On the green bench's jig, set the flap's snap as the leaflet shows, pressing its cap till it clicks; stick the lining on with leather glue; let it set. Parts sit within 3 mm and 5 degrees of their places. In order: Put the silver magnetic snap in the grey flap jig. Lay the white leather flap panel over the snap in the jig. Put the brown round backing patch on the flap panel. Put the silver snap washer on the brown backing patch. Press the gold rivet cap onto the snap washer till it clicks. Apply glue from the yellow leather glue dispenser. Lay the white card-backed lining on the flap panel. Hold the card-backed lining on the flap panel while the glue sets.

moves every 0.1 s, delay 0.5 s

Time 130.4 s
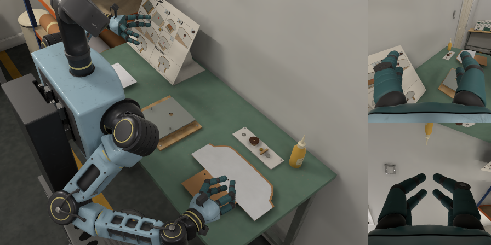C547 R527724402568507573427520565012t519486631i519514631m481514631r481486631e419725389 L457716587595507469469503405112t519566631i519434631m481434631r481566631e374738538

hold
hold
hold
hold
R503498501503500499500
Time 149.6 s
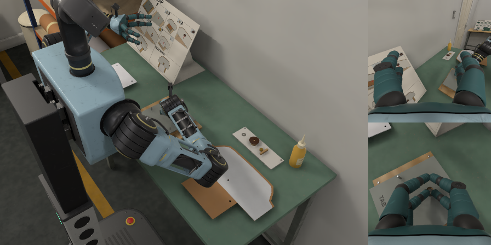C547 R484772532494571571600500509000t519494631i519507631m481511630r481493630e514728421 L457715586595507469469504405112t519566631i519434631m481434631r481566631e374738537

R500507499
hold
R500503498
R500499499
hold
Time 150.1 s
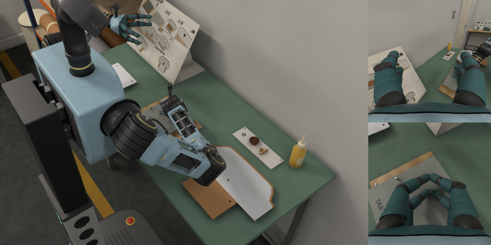C547 R483775533494571571600500509000t519494631i519507631m481511630r481493630e513729422 L457715586595507469469504405112t519566631i519434631m481434631r481566631e374738537

hold
hold
hold
hold
R500500498t500501499i500497498r500502499
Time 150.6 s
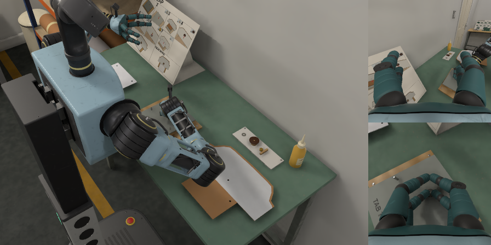C547 R483776533494571571600500509000t519494631i519507631m481511630r481493630e513729422 L457715586595507469469504405112t519566631i519434631m481434631r481566631e374738537

Rt500498500i500500499m500499500r500500499
Rt500494500i500505500m500501501r500496501
Rt500492501i500508501m500503501r500494501
Rt500493500r500494501
Rt500496500m500504501
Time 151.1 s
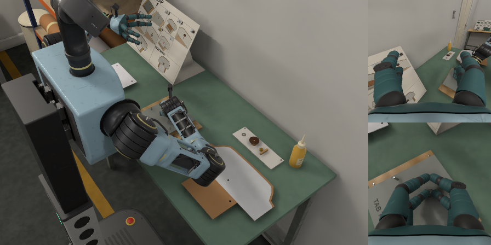C547 R483776533494571571600500509000t519494631i519507631m481511630r481493630e513729422 L457715586595507469469504405112t519566631i519434631m481434631r481566631e374738537

Rm500504501r500496501
Rr500496501
Rt500501500i500499500 L501500496t500499501i500502501m500502501r500498501
Ri500499500m500503501r500496501 L507505487501501502500t500494502i500509503m500509503r500491503
Rm500503501 L514511476502502505500t500499501i500502501m500502501r500498501
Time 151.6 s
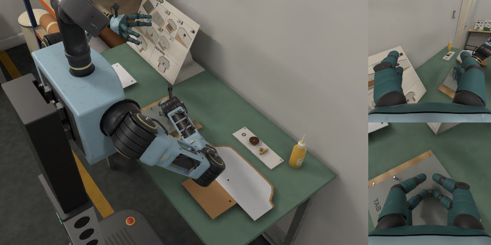C547 R484776533494571571600500509012t519485631i519514631m481512630r481488630e513729422 L457715586595507469469504405112t519566631i519434631m481434631r481566631e374738537

L522518463503503508500t500493502i500511503m500511503r500489503
R500498499t500492500i500508500m500511501r500489501 L527523453504504509500t500487503i500520504m500520504r500480504
R500492497t500480500i500520500m500526500r500474500 L531526447505504510500t500483503i500527504m500527504r500473504
R500484496t500470500i500531500m500541497r500459497 L532527445505505510500t500487502r500479502
R501475493t500464500i500537500m500540498r500460498 L532527444505505511500t500512496i500483495m500483495r500517495
R505472487499499500500t500468500i500537499m500533499r500467499 L532527443505505511500
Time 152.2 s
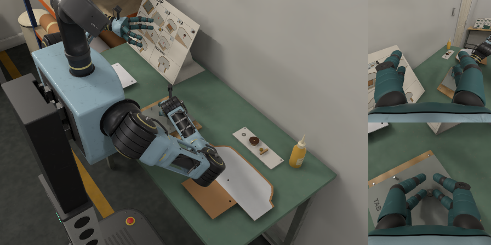C547 R484776533494571571600500509011t519486631i519514631m481514631r481486631e513729422 L461718580594511468468504405108t519563633i519439633m481439633r481561633e374738535

R515478474t500480500m500519500r500481500 L532527443505505511500
R527488460497498500500t500487499e522481463 L533527443505504511500
R536496450497498500500e523476451 L533527443505504511500
R540500445497498500500e521472446 L533527443505504511500
R541502443497498500500 L533527443505505511500
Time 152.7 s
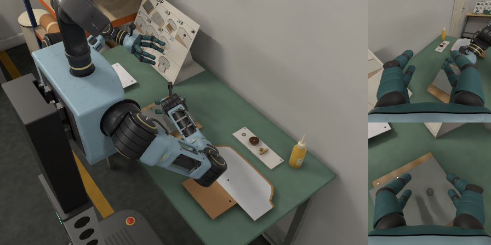C547 R484770531494571570600500509088t519447632i519551633m481557631r481443631e515728421 L473730559589527464461505408095t519558633i519447635m481447635r481553635e372740528

R541503442496498499500 L532528444505505511500
R541503442496498499500 L532528444505505511500
R542503443496498499500 L532528444505505511500e533511495
R542503443496498500500 L532528444505504512500e538511491
R542503443496498500500 L533528444505504512500e541511488
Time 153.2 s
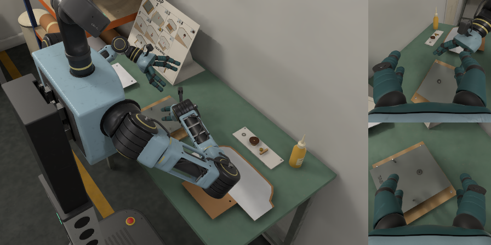C547 R497767512492573568599500511111t519434631i519566631m481566631r481434631e522719402 L486741536582542462455506411111t519564631i519436631m481436631r481564631e374742527

R542503442496498500500 L533527444505504511500e544509486
R542502442497498499500 L533527445505505511500
R542502443497498499500 L532527445505505511500
R541502443497498499500 L532528445506505511500
R541503443496498499500 L532528445506504511500
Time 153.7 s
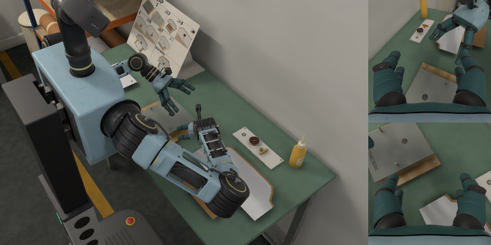C547 R513769489491577563599500514111t519434631i519566631m481566631r481434631e523705381 L498753514572557460449504414111t519564631i519436631m481436631r481564631e387746525

R541503443496498499500 L531526447505504511500
R541502444496498499500 L526523454504504509500
R541502444496498499500 L520518464503503507500
R540502444496498500500 L512511477503502504500
R540502445496498500500
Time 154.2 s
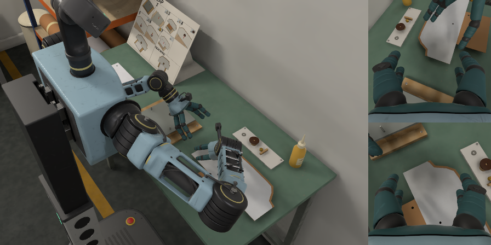C547 R529770466490580560599500517111t519434631i519566631m481566631r481434631e517693366 L511765491560569461443502418111t519564631i519436631m481436631r481564631e405748517

R540502445497498499500
R538502447497498499500
R533501454497498499500
R526501463
R516500477
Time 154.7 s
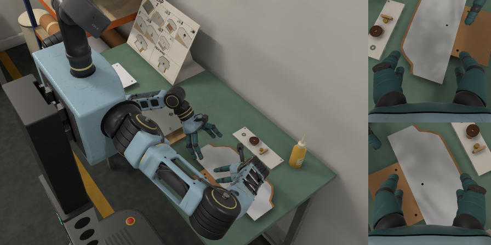C547 R545771443489583555598501519111t519434631i519566631m481566631r481434631e512686360 L519772478552576462440501420111t519564631i519436631m481436631r481564631e416747511

hold
R502499496499500499500
R499499499
hold
hold
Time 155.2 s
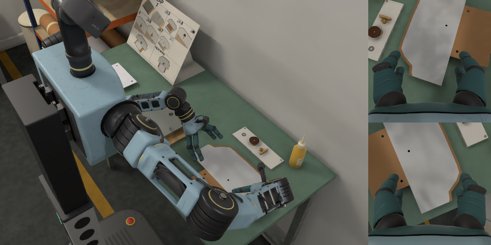C547 R557772425488584552598501522111t519434631i519566631m481566631r481434631e511685359 L519772477552577462440501420111t519564631i519436631m481436631r481564631e416747511

hold
hold
R498500501
L498499501
hold
R498499501
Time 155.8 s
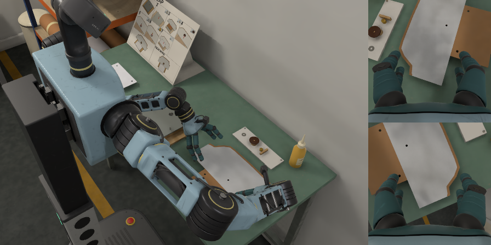C547 R558772424488585552598500522111t519434631i519566631m481566631r481434631e511685359 L519772477552577462440501420111t519564631i519436631m481436631r481564631e416747511

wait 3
R498510503 L500507500499500501500
R498521505 L503515499
R498526506 L504520499
R499524504t500505500i500495500m500494500r500506500 L504521499499500500500
R499516502 L502519500
Rt500505500i500495500r500506500 L500516500
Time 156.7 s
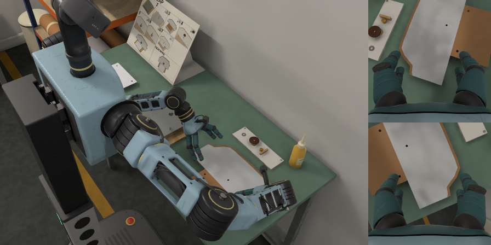C547 R558773424488585552598500522111t519434631i519566631m481566631r481434631e511685359 L519772478552577462440501420111t519564631i519436631m481436631r481564631e416747511

Rt500505500i500495500m500495500r500505500
Rt500504501i500494502m500493502r500507502 L498505500
Rt500510502i500485503m500484503r500516503
Rt500515503i500476503m500474504r500526504 Lt500495500i500505500m500505500r500495500
Rt500514502i500477502m500473503r500527503
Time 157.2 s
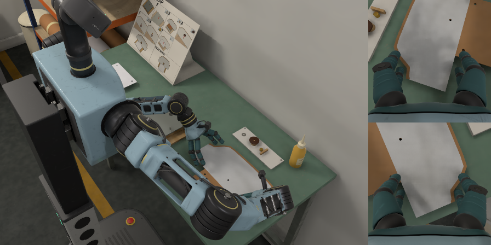C547 R558782426488585552598501522106t519439631i519561631m481561631r481439631e513690362 L521780477551577461440499420111t519564631i519436631m481436631r481564631e417746510

Rt500508501i500486501m500476503r500525503 L499500500t500495500m500499500
Rt500489497i500517496m500500499r500501499 Lt500495500i500504500m500498500r500496500
Lt500498501i500503501m500505502r500497501
Rm500499499 Lt500493501i500511502m500516503r500489502
Ri500510498r500503500 Lt500486502i500522502m500528503r500478502
